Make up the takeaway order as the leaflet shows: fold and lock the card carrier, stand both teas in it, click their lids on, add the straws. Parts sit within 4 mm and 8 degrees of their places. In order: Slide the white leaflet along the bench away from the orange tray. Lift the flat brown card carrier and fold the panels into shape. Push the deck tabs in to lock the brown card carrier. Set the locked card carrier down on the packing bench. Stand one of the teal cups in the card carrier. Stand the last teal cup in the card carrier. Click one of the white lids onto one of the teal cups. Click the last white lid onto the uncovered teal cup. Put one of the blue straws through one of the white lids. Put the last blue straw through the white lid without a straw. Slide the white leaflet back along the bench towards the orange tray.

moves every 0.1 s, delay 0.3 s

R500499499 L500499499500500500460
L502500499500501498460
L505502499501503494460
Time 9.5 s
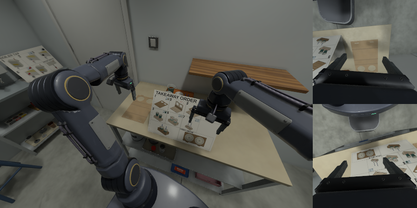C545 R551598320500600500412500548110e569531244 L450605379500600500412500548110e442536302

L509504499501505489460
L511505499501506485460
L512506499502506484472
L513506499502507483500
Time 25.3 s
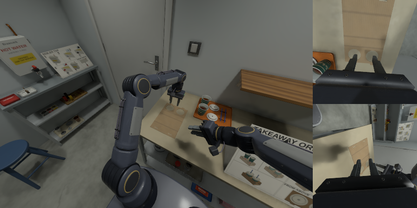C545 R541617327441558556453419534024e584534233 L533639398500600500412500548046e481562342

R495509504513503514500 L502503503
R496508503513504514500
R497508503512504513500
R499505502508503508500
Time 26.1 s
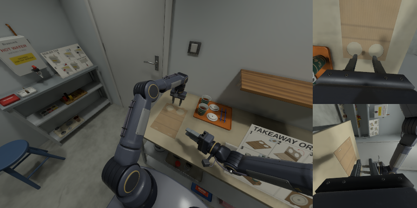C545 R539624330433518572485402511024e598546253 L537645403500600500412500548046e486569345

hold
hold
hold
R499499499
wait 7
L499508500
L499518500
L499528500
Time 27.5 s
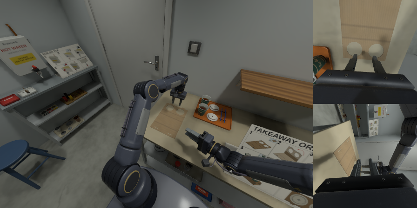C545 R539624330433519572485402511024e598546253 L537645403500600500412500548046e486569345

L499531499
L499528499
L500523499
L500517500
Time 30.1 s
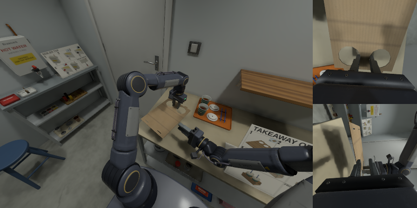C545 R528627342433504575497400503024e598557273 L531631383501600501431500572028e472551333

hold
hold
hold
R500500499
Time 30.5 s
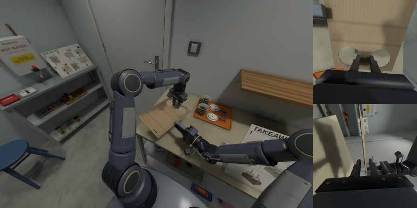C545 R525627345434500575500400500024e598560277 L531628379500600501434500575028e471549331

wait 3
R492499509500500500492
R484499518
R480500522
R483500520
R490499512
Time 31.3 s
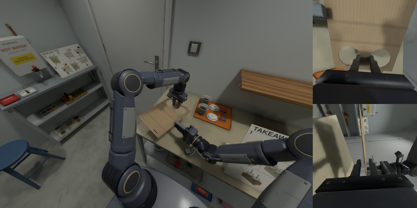C545 R522627349434500575500400500024e596561280 L530628380500600501434499575028e471549331

hold
hold
R500500498500500500484
hold
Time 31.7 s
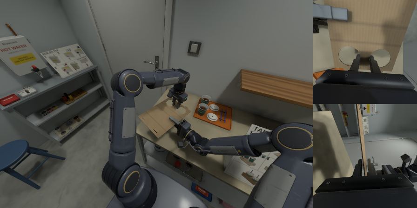C545 R518627354434500575500400500016e592563284 L531628379500600501434500575028e471549331

hold
hold
R500499499
hold
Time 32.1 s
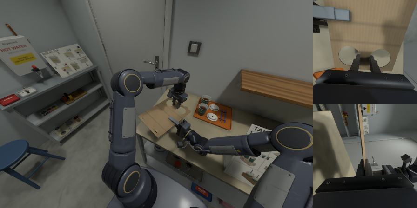C545 R518627354434500575500400500001e592563284 L531628379500600501434500575028e471549331

hold
L500499499500500500516
hold
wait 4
L499493498500502500500
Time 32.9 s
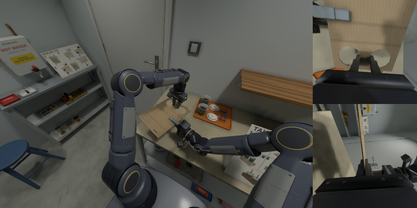C545 R518627354434500575500400500001e592563284 L531628380500600500434500575042e471549331

L499480498500505500500
L499472498500510500540
L499472498499515500540
R499499499502500498500 L498475497499518500540
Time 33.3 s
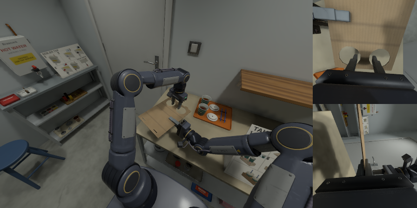C545 R518627354434500575500400500001e592563284 L530624379500600500436500577044e471549331

R500500499505500494500 L497477497499519500540
R500499499508500492500 L497479496499519500540
R500499499508500491500 L497480497499519500540
R500499500508500491500 L497482497499519500534
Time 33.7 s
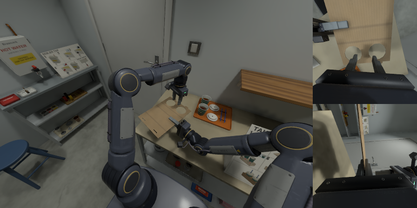C545 R518628354434500575495400496001e592562284 L530613379500600499459501591066e469547329

R500499499508500490500 L497485497500519500500
R500499499509500490500 L498489497500519500500
R500500499508500491500 L498492497499519501500
R499500499508500491500 L498494497499519501500
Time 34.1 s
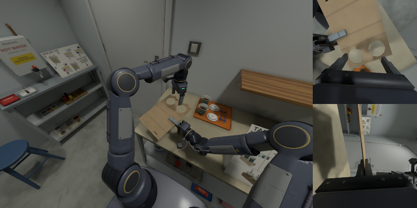C545 R518627354434500575481403484001e589561284 L528606378500600498486502599108e468547329

R499499499508500491500 L498495497499519500500
R500499499508500490500 L498494497499519500500
R500499499508500490500 L498494497499519500500
R500499499509500490500 L498495497499519500500e498504505
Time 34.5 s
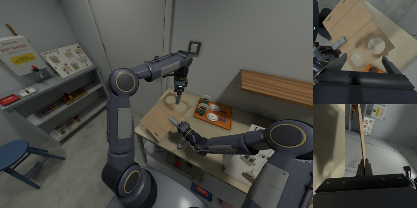C545 R518627354434500575471408474001e587560285 L528604377499600497510503599108e468547329

R500500499508500491500 L498495497499519500500
R500500499506500493500 L498495497499519500500
R500499499 L498494498500519500500
R500499499501500499500 L498497498500518500500
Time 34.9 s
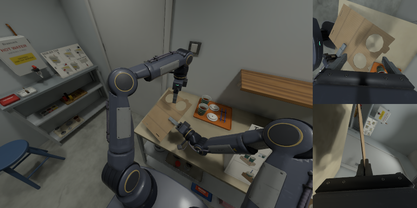C545 R518627354434500575458417464001e585559285 L527602376498600495536505593108e467548330

L498502497499517500500
L498509496499516501500
L497516496499514500500
L497519497500512500500
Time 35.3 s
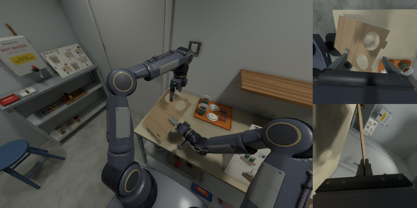C545 R518627354434500575456419461001e584559285 L526601376497600495559506581108e466549331

L497519498500510500500
L499513497500507500500
L499506498
L500501499500501500500
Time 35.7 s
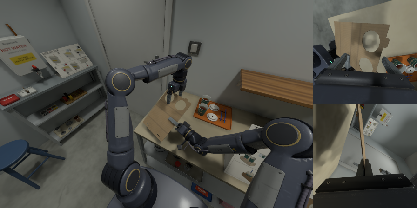C545 R518627354434500575456419461001e584559285 L525609375495600495573507568108e464549332

L500499499
hold
hold
hold
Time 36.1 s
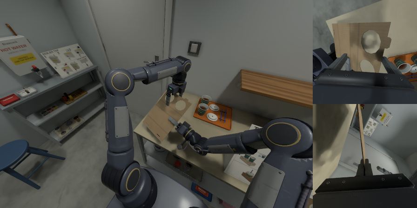C545 R518627354434500575456419461001e584559285 L525611375495600495575507566108e464550332

R500499499496500505500 L494494494501500499500
R500499499492500510500 L488489489502500498500
R500499498490500513500 L485485486502500498500
R500499499489501513500 L484486485502500498500
R502499501488501514500 L484487485502500498500
R502498500488501515500 L482487484502500498500
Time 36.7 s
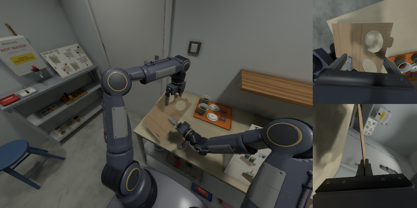C545 R517628354433500575463413468001e586560285 L522608372497600497575504566108e459546327

R502498500489501515500 L481489482502500498500
R501498500488501515500 L478490481502500498500
R500498500489501514500 L477493479502500498500
R501498499489501513500 L476495478502500498500
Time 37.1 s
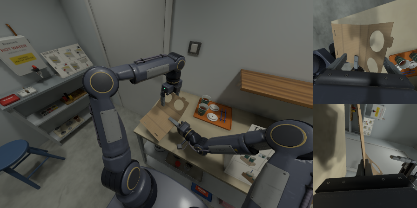C545 R518628354434501575483402486001e589561284 L515602365501600501575498566108e451541318

R501499499490500513500 L476498479502500498500
R500499499490500513500 L479501481502500498500
R500500499489500514500 L483505485501500498500
R500499499489500514500 L487507488501500498500
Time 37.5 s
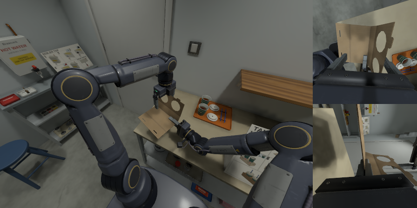C545 R518627354434501575501400502001e592562284 L505600357505600504575494566108e444536303

R501499500488501515500e511508499 L488512489501500498500
R501498499488501515500 L489515490502500498500
R501499499488500515500 L492516492502500498500
R500499499488500514500 L495516495
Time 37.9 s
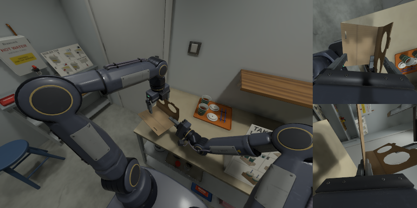C545 R518628354434500575517403516001e595565284 L500602353508600506575490566108e441534292

R500499499488500515500 L498513498501500499500
R501499499489501514500 L502509501501500499477
R500499499493501509500 L505504503
L506502504500500501466
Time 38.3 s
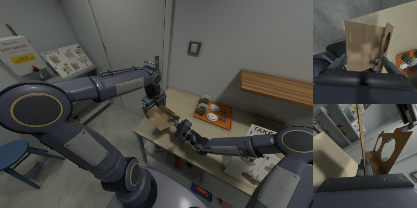C545 R518628354434501575536413533001e599567283 L497609350510599508574487566108e440533288

R500499499504500497500 L503500501
R499498499508499492500 L499500498499500501469
R498498498511499488500 L496500495497500503500
R498497498513499486500 L496501495496500505490
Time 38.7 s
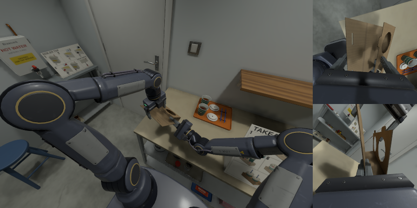C545 R518628355434501576544420540001e600568283 L499611352510599509574486565085e440534291

R499499498514499485500 L497502496496500506488
R499499498514500484500 L497503497496500505489
R499499498513500484500 L497505497497500503500
R499499499513499485500 L497506497
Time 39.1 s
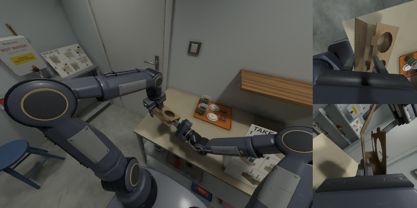C545 R518627355434500575527407524001e597566283 L497612350504600504575494566050e441534294

R499500499511499487500 L499506498499500501500
R499499499509500490500 L500506499
R499499498505500494500 L501503499499500501500
R499499498
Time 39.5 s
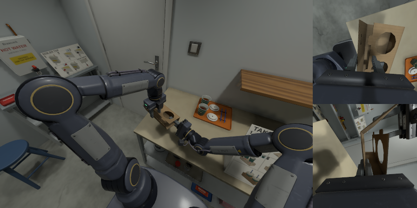C545 R518627355434500575510401509001e593563284 L496614349502600501575498566043e441535296

hold
L500500499500500500497
hold
hold
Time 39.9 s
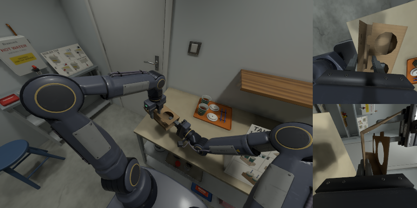C545 R518627354434500575503400503001e592563284 L496615349500600500575500566043e441535297

hold
hold
hold
hold
hold
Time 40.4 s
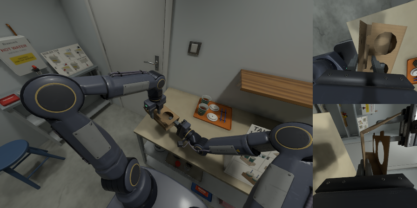C545 R518628354434501575503400503001e592563284 L496615349500600500575500566040e441535297

L502500500500500500486
L503500501500500500479
L504500501
L503500501
L504500501
L503500502
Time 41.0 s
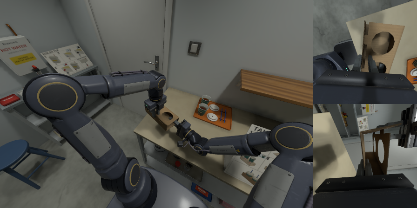C545 R518628354434501575502400503001e592562284 L497615350500600499575500566019e442535299

L503500501
hold
R499499498501499500500
L500500499501500500493
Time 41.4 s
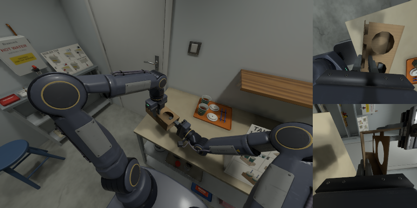C545 R518628355435501576502400503001e592562284 L498615351500600499575500566019e442535300

R499499499
hold
hold
hold
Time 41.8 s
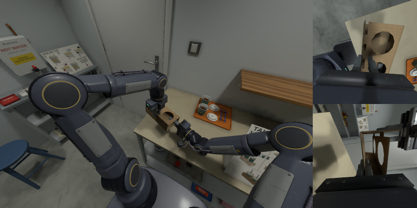C545 R518628354434500575502400503001e592563284 L498616351500600500575500566013e442535300

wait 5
L500499499500500499503
L499499498
hold
hold
hold
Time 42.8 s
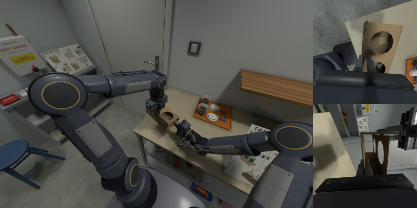C545 R518628354434500575502400503001e592563284 L498615351501600500575500566013e442535299

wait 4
L500501499
L500502499
L499501498500500501500
L498500497499500502500
L497500496498500502500
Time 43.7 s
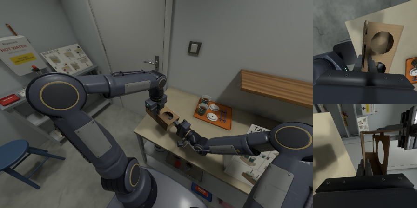C545 R518628355434501575502400503001e592563284 L498616351501600500575500566016e442535299

L497500496
L498500497499500501500
hold
hold
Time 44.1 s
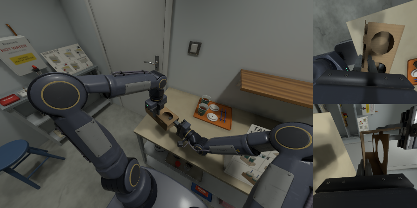C545 R518628354434501575502400503001e592563284 L497616350499600498575502566016e442535300

L500500499500500500484
hold
hold
hold
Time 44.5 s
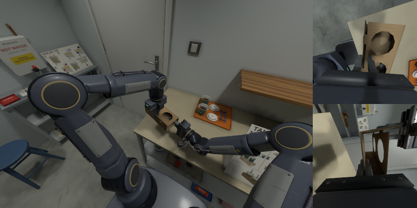C545 R518628354434501575502400503001e592563284 L496616349498600497575503566016e442535300

hold
hold
hold
L501499499
L501498499
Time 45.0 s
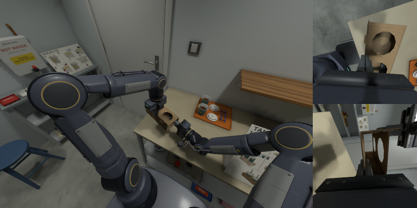C545 R518628355434501575502400503001e592563284 L496616349498600497575504566001e442535300

hold
L501498499
hold
hold
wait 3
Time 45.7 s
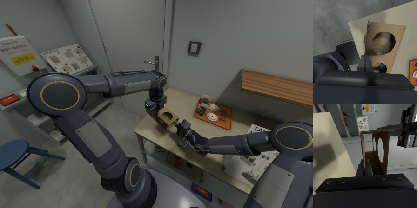C545 R518627355434500575502400503001e592562284 L496615349498600497575504566001e442535300

R499499498500500500513
hold
hold
hold
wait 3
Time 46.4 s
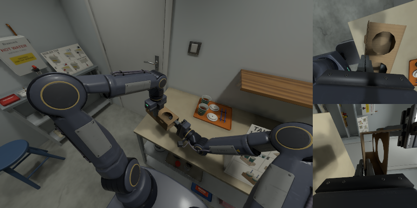C545 R518627354434501575502400503014e592562284 L496615349498600497575503566001e442535300

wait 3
R508499490
R516499480
R523499473e519497481 L500499499
R524499471e519496479 L501500501
R526498470499499498500 L506505509501502500500
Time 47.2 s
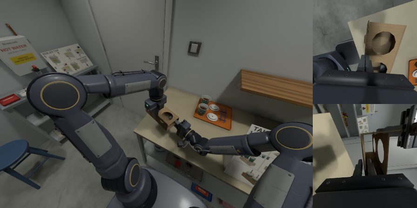C545 R520627352434501575502400503014e594561281 L496615349498600497575503566001e442535299

R526494471497498495500 L512510520501505500500
R526490475493497491500 L518516531500508500500e510515543
R524486478490497488500 L522520539500509500500e513521550
R524484479488496486500 L524523543501510499500
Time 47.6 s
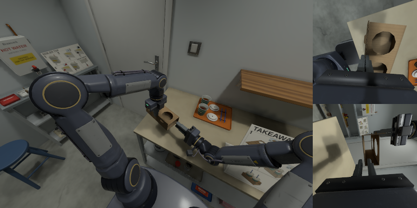C545 R532626339433504575499400505014e600556270 L499617354498600498577503564001e443537305

R524484479488496485500 L525522543501510499500
R526484479488496485500 L526522544501510499500
R525484479489497485500 L526522544501510499500
R525484479488496485500 L526522544501510499500
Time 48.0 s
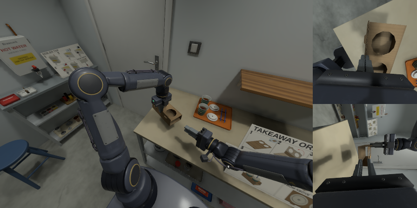C545 R540621332432524570483403517014e595541246 L507625368498600498584502554001e450546325

R524484479488496485500 L525522543501510499500
R525484478488496485500 L525522544502510499500
R526484477488496486500 L524523543502510499500
R525484477488496486500 L519524533501508499500
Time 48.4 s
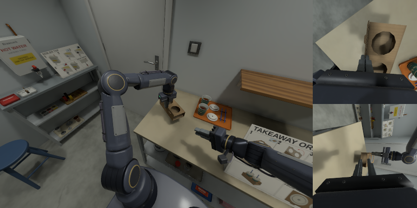C545 R551615324437549561462413530014e585535227 L517634386499600498591502542001e460559341

R526484477487496485500 L513527523501506499500
R526483477487496485500 L507523511
R526484477488496486500 L502517504501501500515
R525483477488496486500 L499509500
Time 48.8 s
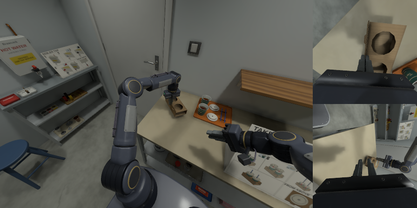C545 R562608315447570549443429541014e580534215 L525645402500600499595501530001e471572350

R526483477487496485500
R526482477487495485500
R526482477487495485500 L500500499
R526482478488496486500
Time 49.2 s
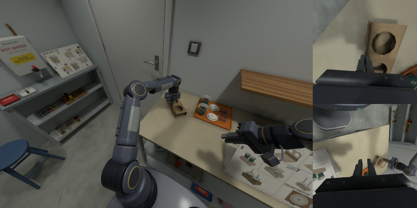C545 R575600305464588532427453549014e578534212 L527651404500600500596500528016e472574351

R526482478488496486500
R526482478488496486500
R524483479488496486500
R520486483490496489500
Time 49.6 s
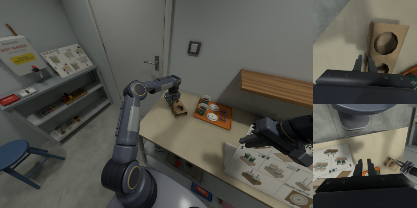C545 R587592296483597515417478551014e578534211 L527651404500600500596500528016e472574351

R515489487493497492500
R508494492496499496500
hold
hold
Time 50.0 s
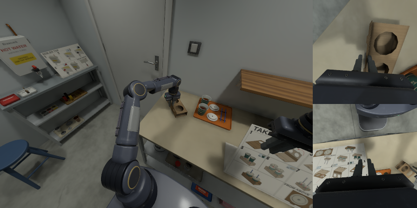C545 R595587290497600502413497548014e579534213 L527651404500600500596500528016e472574351

hold
hold
L500489499
L499476498500499500500
R499499499 L496465492500497499500
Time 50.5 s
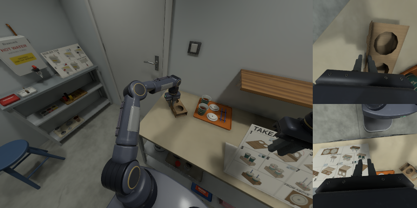C545 R597586289500600500412500548014e579534213 L527651404500600500596500528016e472574351

L490463483500494500500
L484463474500490500500
L481464467500488500500e473468478
L479465464500487500500
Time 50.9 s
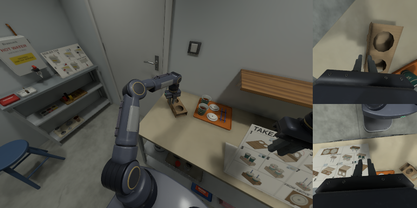C545 R596586289500600500412500548014e579534213 L526641402500600500595500531016e469568347

L479466463500486500500
L479466463500486500500
L479466463499486500500
L479466463499486500500
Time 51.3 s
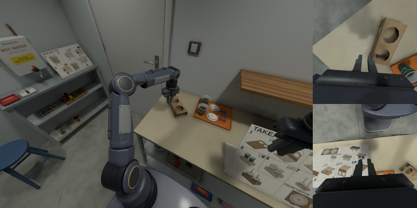C545 R596586289500600500412500548014e579534213 L518627389500600500588500547016e458554337

L479466463499486500500
L479465463500486500500
L479466464499487500500
L479467464499487500500
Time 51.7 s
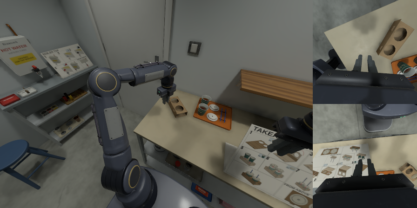C545 R597586289500600500412500548014e579534213 L510613374501600500577499564016e450543321

L479467464499487500500
L480467465500487500500
L481468466500487500500
L484475472499490501500
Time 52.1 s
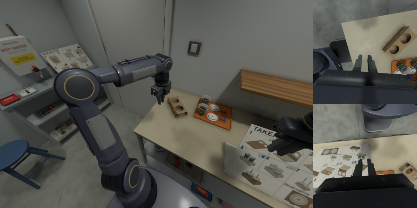C545 R597586289500600500412500548014e579534213 L502600360501600500564499577016e444536304

L488482480499493501500
L494490489499496500500
L498496495500498500500
hold
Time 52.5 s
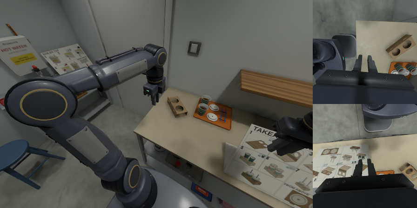C545 R597586289500600500412500548014e579534213 L494587347500600500549500587016e440534290

hold
hold
B499499493
B497497480
